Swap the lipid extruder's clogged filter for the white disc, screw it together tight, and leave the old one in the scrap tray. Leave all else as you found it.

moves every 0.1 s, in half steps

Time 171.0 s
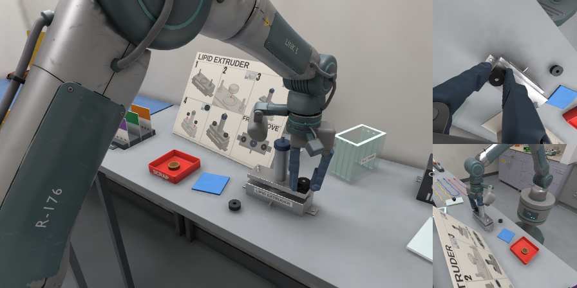C527 R537600384500600500403500524027e478496320

hold
R496498496500476500510
R496498494500448500509
R498498490500416500500
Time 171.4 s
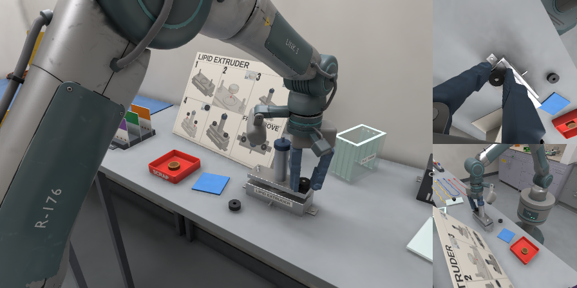C527 R537600383500600500400500502031e478495320

R498498488500396500500
R504496486500386500500
R508496488500384500500
R512496492500382500500
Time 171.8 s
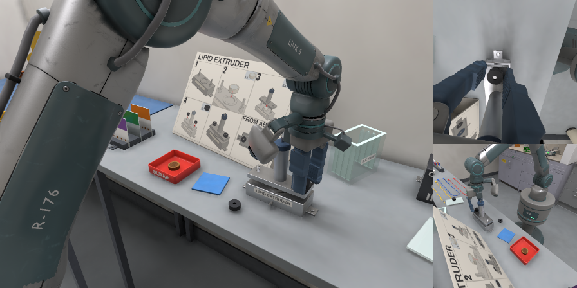C527 R538600381500600500428500431036e478495319

R512498494500382500500
R512498496500384498500
R512496500500388498481
R510496504500404498500
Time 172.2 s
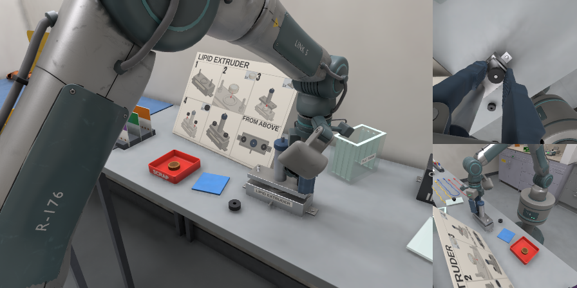C527 R541600381500600500498500400029e480496319

R506498504500428500500
R502498500500462500500
R498498502
hold
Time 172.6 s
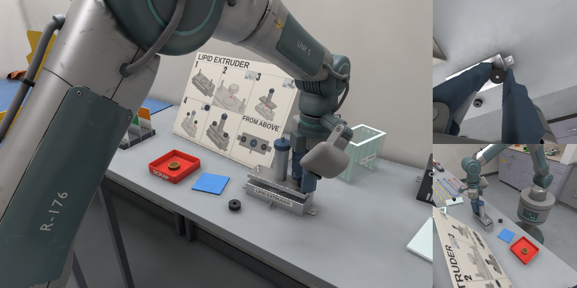C527 R542600382500600500522500402027e481497320

R496498500500502500500
hold
hold
R494498500500532500500
R490498500500564500500
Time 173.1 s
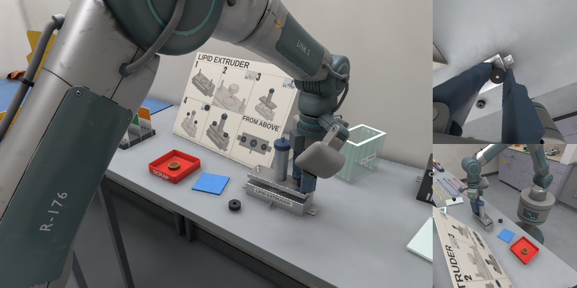C527 R541600382500600500509500400027e481497320

R488498500500584500500
R488498502500588500500
R488498502500590500500
R488498504500586500500
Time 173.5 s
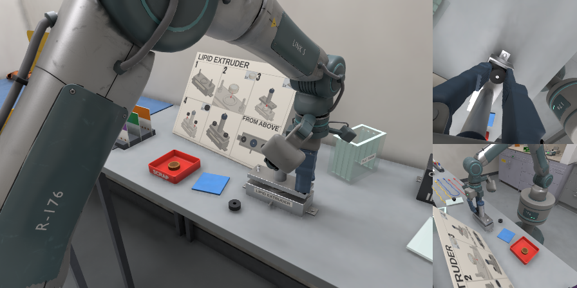C527 R539600382500600500451500413027e480496320

R490498504500578500500
R490498506500570500500
R492498506500562500500
R494498506500556500500
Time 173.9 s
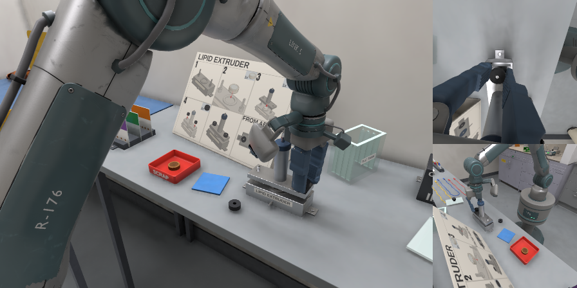C527 R538600383500600500418500443027e479496320

R494498504500550500500
R494498504500544500500
R496498504502532500500
R496498504502522498500
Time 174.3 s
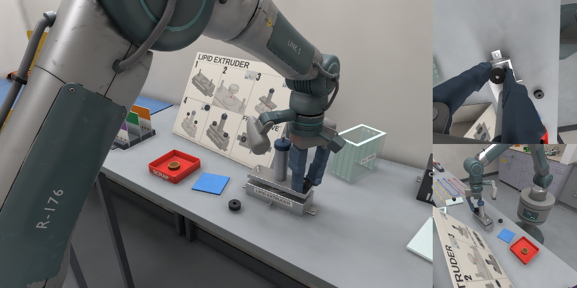C527 R538600383499600499406499465027e479496320

R496498502502518498500
R498498498500496500500
hold
hold
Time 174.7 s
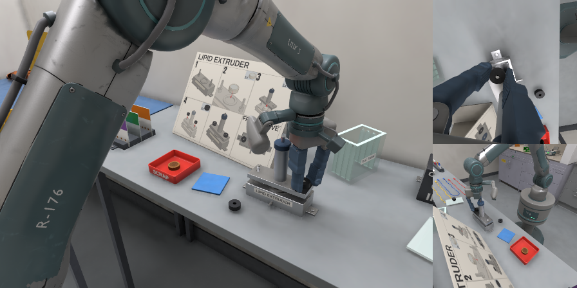C527 R538600383499600499406499465027e479496320

hold
hold
R496496498500498500511
R494496498502498498500
hold
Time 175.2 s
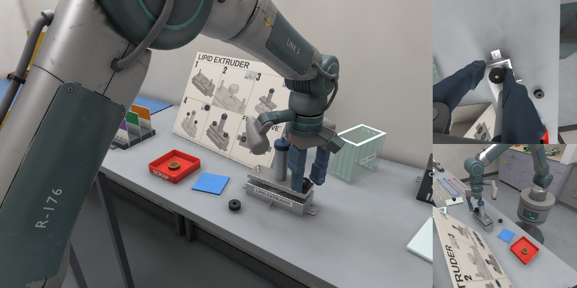C527 R537600383500600500406500465038e478496320

R494496498
hold
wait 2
R496480496
R496464494
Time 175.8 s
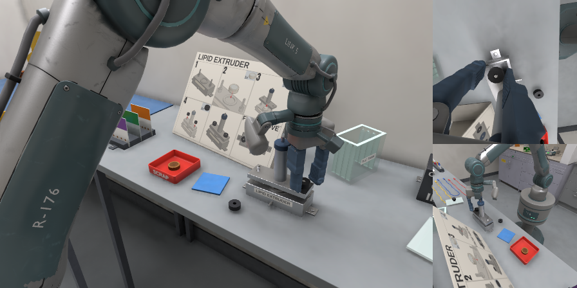C527 R537599383500600500407500464038e478495319

R502446482500496500500
R505444468500484500503
R477458440500452500500
R437482421500420500500
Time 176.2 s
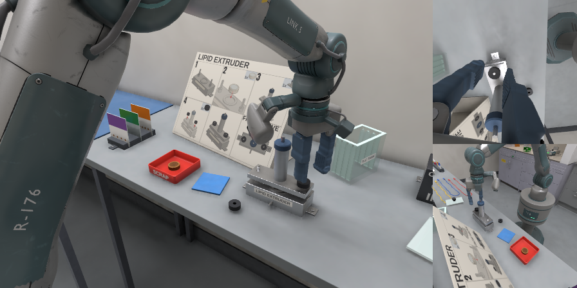C527 R537590377500600501412500452041e474490313

R411502423498400500500
R411512445498394500500
R414528485498390500500
R416540521498388500500
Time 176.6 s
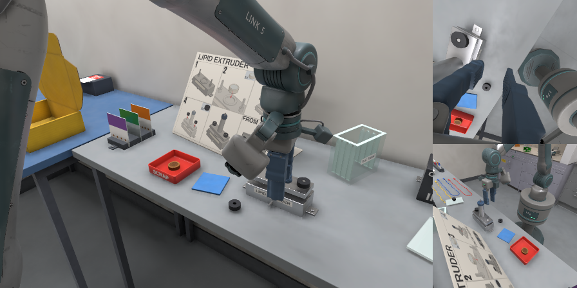C527 R520592366500600501466501406041e463482304

R417550551498386500500
R423552565500392500500
R439544559500414500500
R457530543500440500500
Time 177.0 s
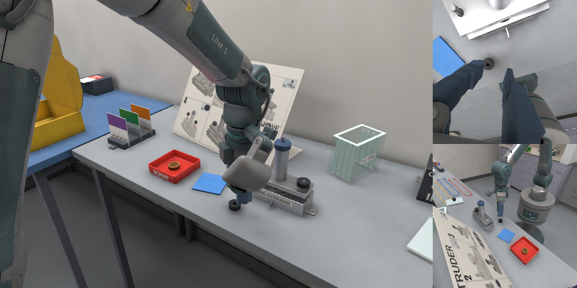C527 R505603377500600500537499407041e461484312

R478512522500468500500
hold
hold
hold
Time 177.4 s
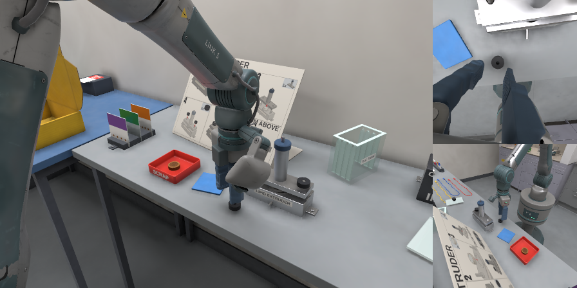C527 R502605380500600499550499413041e460485314

hold
R498514500
R498530500
R498544500
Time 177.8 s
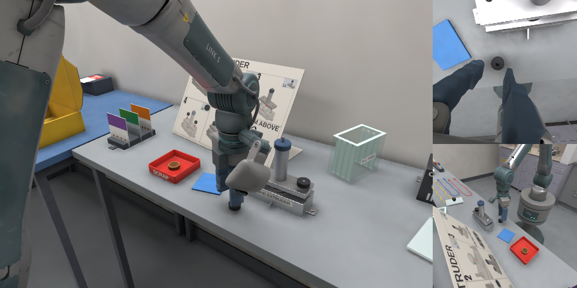C527 R502608380500600500549499413041e461486315

R498542500502500500500
R496534502
R496522504
R496508504
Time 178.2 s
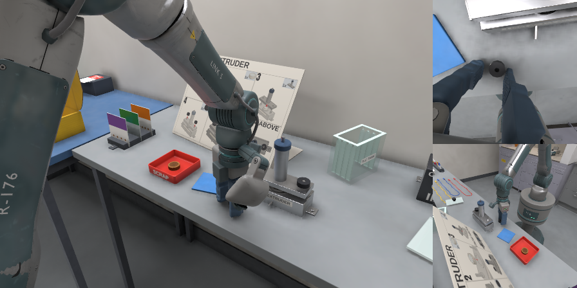C527 R502615381500600500549500413041e463488319

hold
hold
R498498500500500500481
R498498500
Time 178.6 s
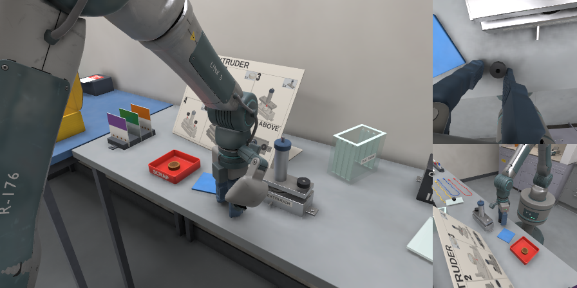C527 R502615381500600500549500413041e463489319

hold
hold
hold
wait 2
R498498498500500500490
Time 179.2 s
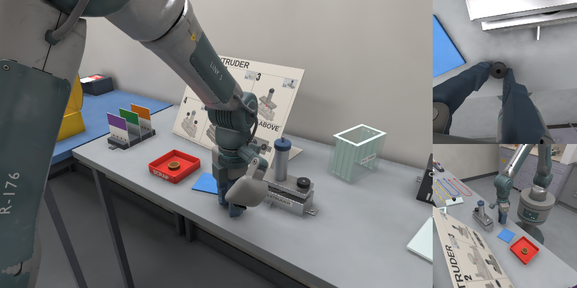C527 R502615381500600500549500413029e463489319

hold
hold
hold
hold
R500474498
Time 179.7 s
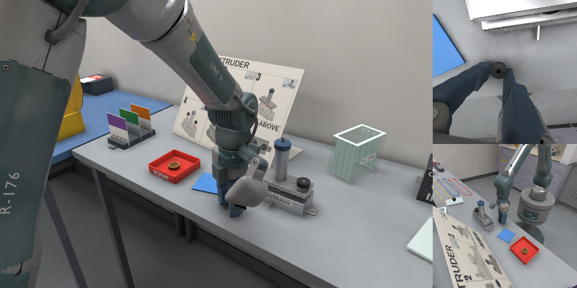C527 R502615381500600500549500413028e463489319

R500450500
R508424510
R518416520
R535412539
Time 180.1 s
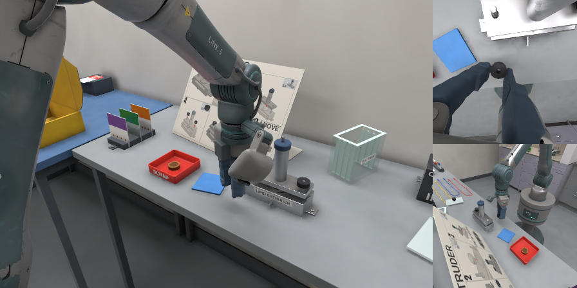C527 R504601384500600500549500413028e461486315

R549422551
R559450563500498500500
R561480565
R543506549500498500500
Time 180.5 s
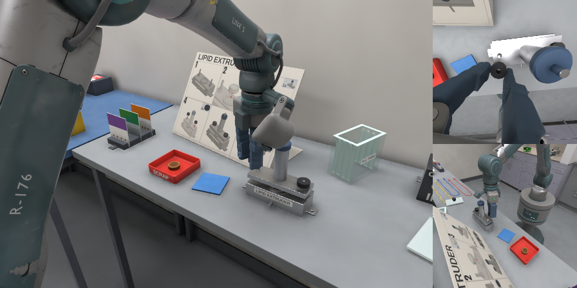C527 R516592396500600500550500413028e466491321

R524518524
R506514506
hold
hold
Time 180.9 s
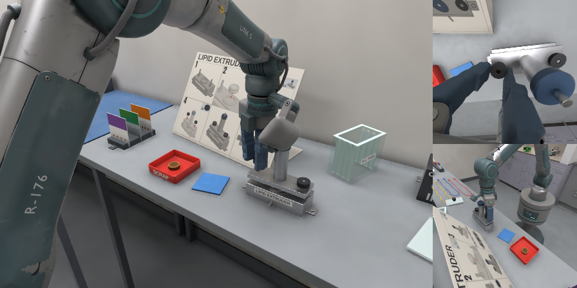C527 R517595398500600500550500414028e469494325

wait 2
R498500500
R498502500
R498506500
R498508500
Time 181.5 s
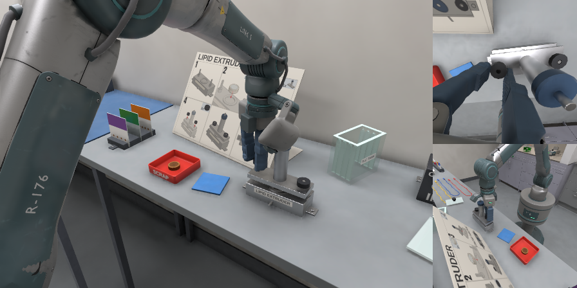C527 R517596398500600500550500414028e469494325

R498508500
R498508500
R498512500
R498516500
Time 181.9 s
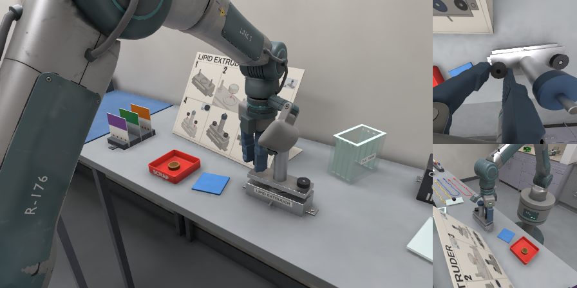C527 R517596398500600500550500414028e469494325

R498498500500500500500
hold
hold
hold
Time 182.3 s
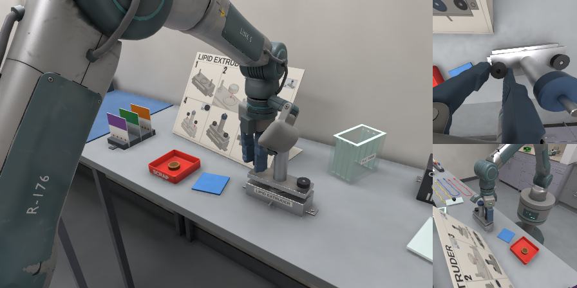C527 R517597398500600500550500414028e469494325

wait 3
R498496498
hold
R498500496
R498506496
R498510498
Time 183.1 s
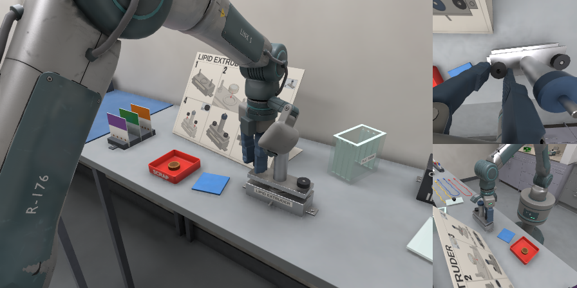C527 R517598398500600500550500414028e469494325

R498510500
R498506498
hold
R498498498
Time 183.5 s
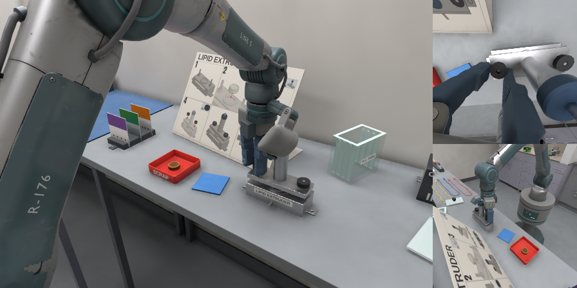C527 R517599398500600500550500414029e469495326

hold
hold
R494498500500526500500
R490498500500556500500
R486498502500588500500
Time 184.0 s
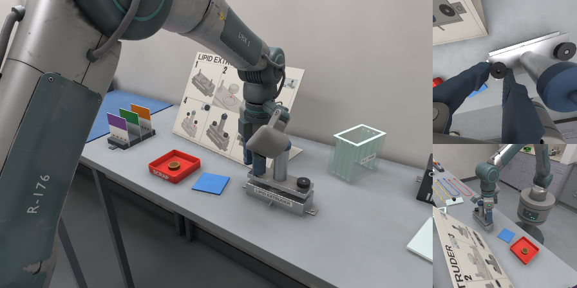C527 R516599398500600500528500404028e469494326

R484498506500610500500
R484498510500622500500
R484498512500626500500
R488498514500626502500
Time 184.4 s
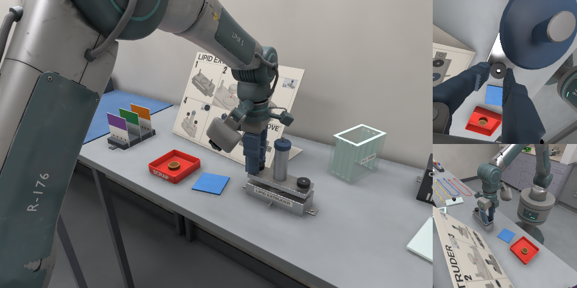C527 R514599400501600500457500410028e468495327

R490498516502624502500
R496498518502624502500
R498498516502622502500
R500498514502604500500
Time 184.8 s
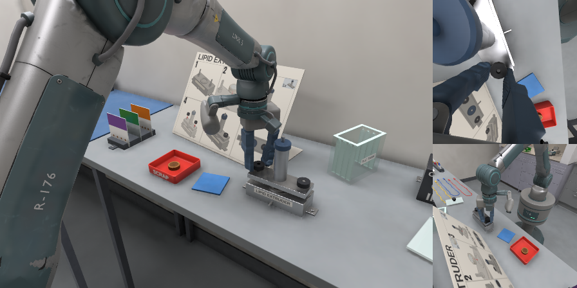C527 R514599404500600499401500483029e468496329

R500498510502574500510
R496496500502518500507
R494496492502464500500
R494496484500416500500
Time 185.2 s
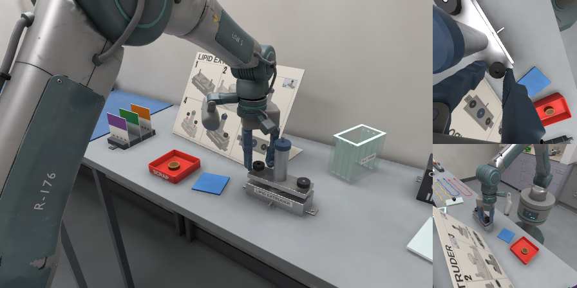C527 R513599404500600500401500486036e468496329

R494496480500390500500
R496496480500378500500
R500496480500374500500
R508498480500374500500
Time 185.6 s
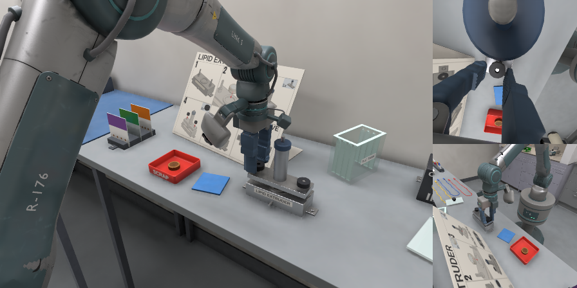C527 R513599400500600500444500417036e468494327

R512498482500374500500
R514498488500374500500
R514498494500378498500
R512498496500398498500
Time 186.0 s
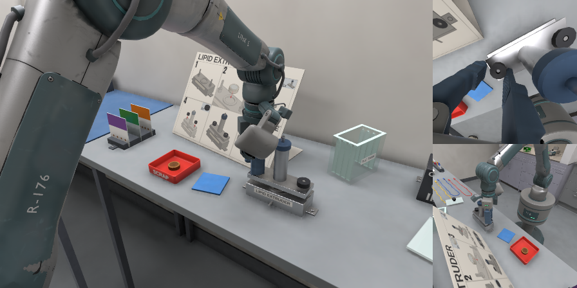C527 R516599398500600500526500403036e469494326

R508496498500426498486
R500496500498482500500
R492498502498536500500
R486498504500584500500
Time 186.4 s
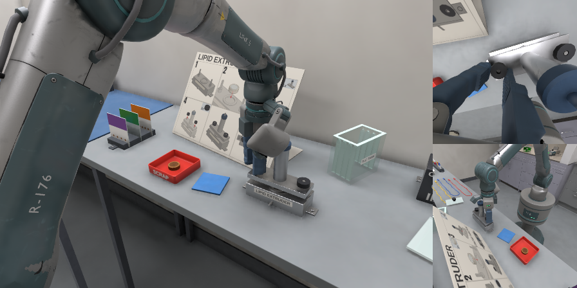C527 R516599399500600499529499404028e469495326

R484498506502612498500
R484498510502624500500
R486498512502626500490
R488498514502626502500
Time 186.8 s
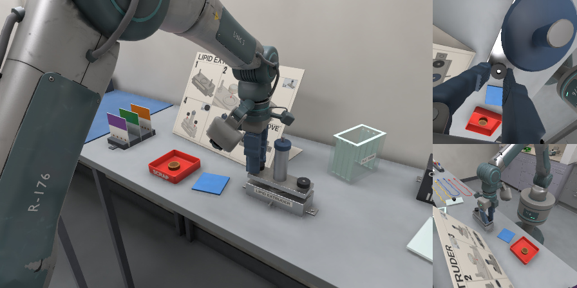C527 R514599401501600499447500415027e468495327

R492498516502626500500
R494498516502624500500
R498498516502620500500
R500498514504602500500
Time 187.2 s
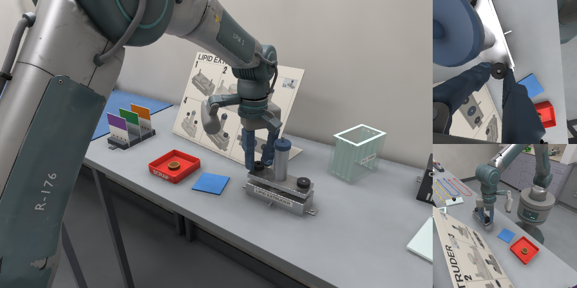C527 R514599404500600499401500483027e468496329

R500498510504574500510
R496498502502518500509
R492498496502464498500
R490498488502416498500
